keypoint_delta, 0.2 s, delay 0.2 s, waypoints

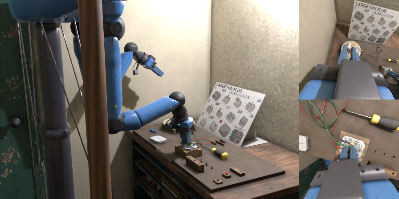R 162 550 1505, 22 94 26, 77 0 -63, 11. L 53 290 1890, 69 65 32, 41 0 -91, 15. Base. Camera 638, 0 23 97, 100 2 0

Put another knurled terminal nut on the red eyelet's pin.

R492501510522500493516499462 L501500500 B500500500
